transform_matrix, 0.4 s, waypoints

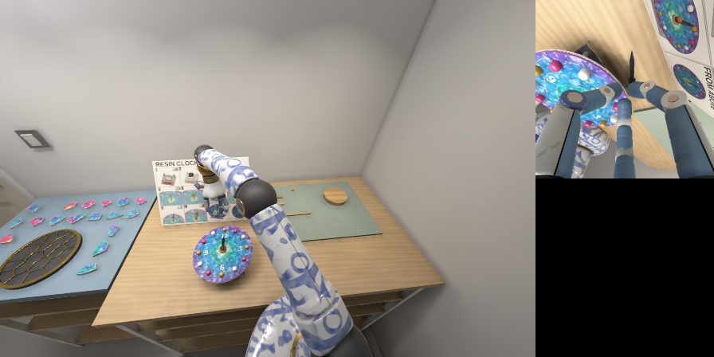R 526 290 119, -27 -8 -96, 48 -88 -6, 10, tips 0 -12 147, 11 6 147, -12 7 147. Base. Camera 25 143 704, 77 -8 -64, -10 -99 0
matrix: 0.837 0.478 -0.266 0.526 0.474 -0.876 -0.083 0.290 -0.273 -0.056 -0.960 0.119; gripper: 0.010; thumb: 0.000 -0.012 0.147; index: 0.011 0.006 0.147; middle: -0.012 0.007 0.147
base: 0.000 0.000 0.000

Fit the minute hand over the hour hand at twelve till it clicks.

matrix: 0.748 0.546 -0.377 0.537 0.548 -0.829 -0.112 0.292 -0.373 -0.123 -0.920 0.110; gripper: 0.000; thumb: 0.000 -0.005 0.147; index: 0.005 0.003 0.147; middle: -0.004 0.003 0.147
